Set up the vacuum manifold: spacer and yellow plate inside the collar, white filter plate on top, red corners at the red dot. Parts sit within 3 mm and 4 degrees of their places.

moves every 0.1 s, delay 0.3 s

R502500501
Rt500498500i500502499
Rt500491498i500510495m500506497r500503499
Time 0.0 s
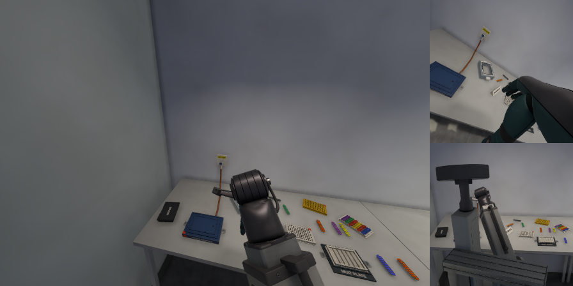C520 R528601344500600500544500590093t515490622i521603619m504605623r487605619l472601598e526568300

Rt499482493i500518490m500513492r500507497l499506496
Rt499478487i500522484m500519487r500519488l499511492
Rt501482485m500518486r500520485l498517485
R501500500t499491490i500509489m500511490r500516487l498515485
Rt501496495m500508492r500507493
Rt500499498r500505494l499504494
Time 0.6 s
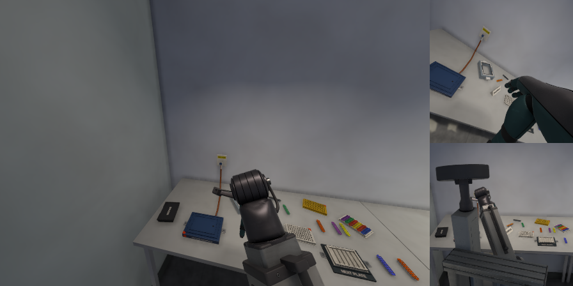C520 R528601345500600500544500590093t514473616i521621610m504618615r487614615l471607595e526568300

Rl499503495
R502498501
R502493501e500493500
R502486500e500486500
R501480500e500480500
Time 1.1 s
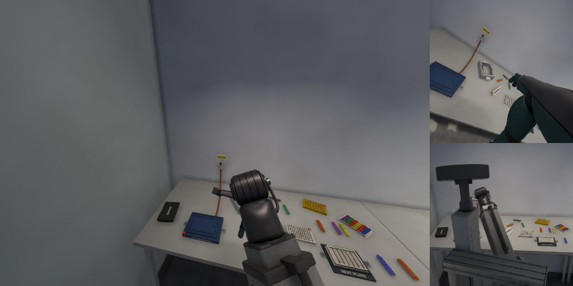C520 R528601344500600500544500590093t515463605i521630599m504632603r487631600l468623579e525568300

R501476501e499476500
R502472501e500472501
R502475501e500475500
R502477500e500477500
R501479500e500479500
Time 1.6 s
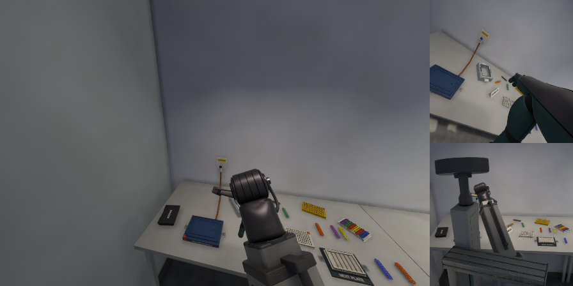C520 R530599343500600500544500590093t515463605i521630599m504632603r487632599l468624576e527566299

R501478501e500478500
R502481501e500481500
R502484500e500484500
R502481500e500481500
R502478501e500478500
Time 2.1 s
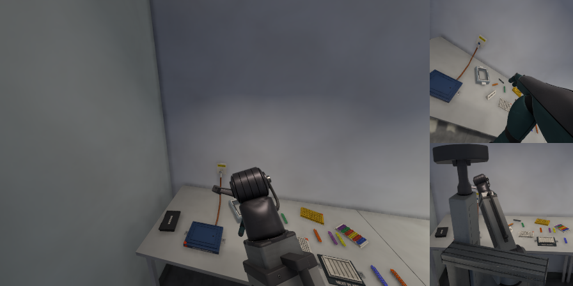C519 R526597342500600500544500590093t515463605i521630599m504632603r487632599l468624576e523564298

R502479501e500479500
R502482501e500482500
R501487501e500486500
R501493500e500492499
R502498500
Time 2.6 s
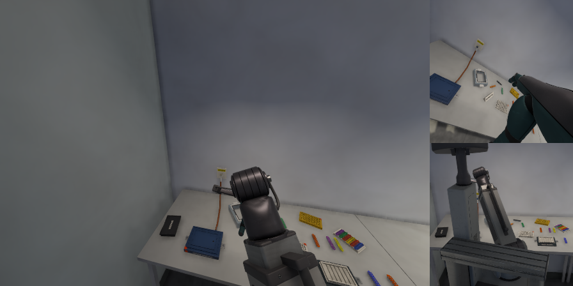C520 R530598344500600500544500590093t515463605i521630599m504632603r487632599l468624576e527565300

hold
hold
hold
hold
B504500500
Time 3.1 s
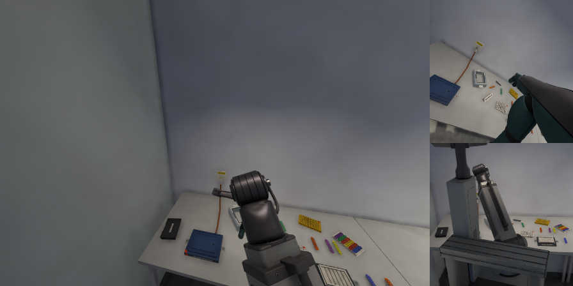C520 R531598344500600500546500589093t515463605i521630599m504632603r487632599l468624576e527565300

B513499500
B525498500
B536496500
B546495501
B553495501
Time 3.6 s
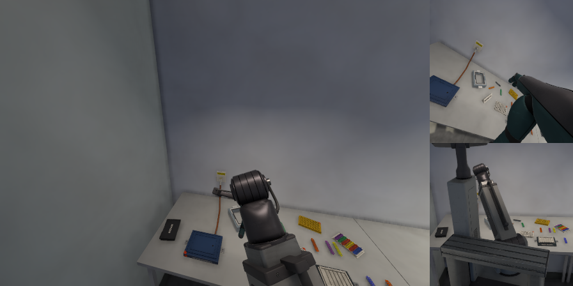C520 R532597346500600501546499589093t515463605i521630599m504632603r487632599l468624576e528564301

B558495501
B561495500
B562494500
B561494501
B557495501
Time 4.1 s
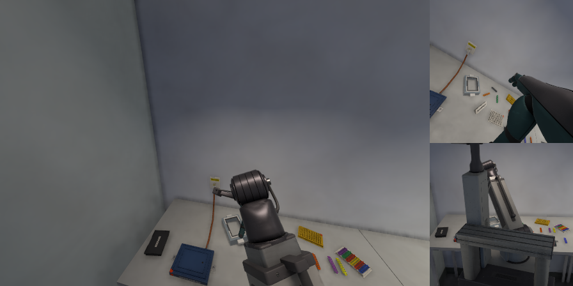C520 R531600348500600500545500589093t515463605i521630599m504632603r487632599l468624576e526567301

B551496500
B541496500
B531497501
B519498500
B508499500
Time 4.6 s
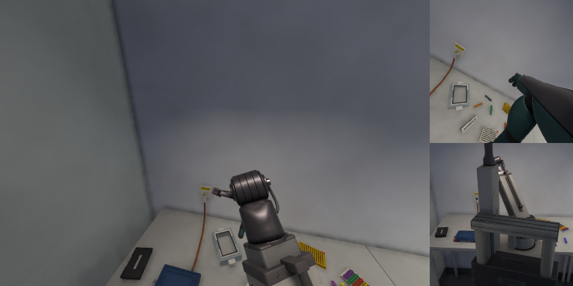C520 R529601345500600500544500590093t515463605i521630599m504632603r487632599l468624576e525567298

hold
hold
hold
hold
R494506504500497500500t500501501i500499502m500498502r500499502l501499502
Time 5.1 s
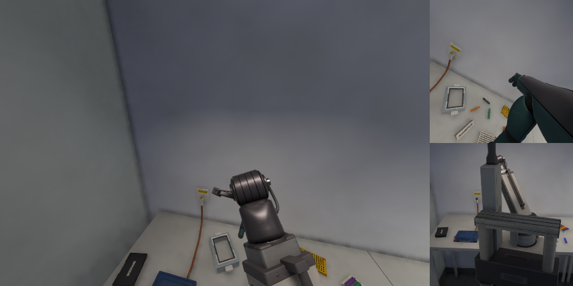C520 R527601345500600500544500590093t515463605i521630599m504632603r487632599l468624576e524568301

R484513507500493500500t500505503i500495505m500495505r500495505l502496506
R475519510500489500500t500509506i500492508m500492508r500492508l502494508
R468524513500486501500t500509509i500490509m500490509r500490509l503492509
R462528513500484501500t501512508i500489508m500489508r500489509l502491509
R459530514500483501500t500511506m500489508r500489508l501491509
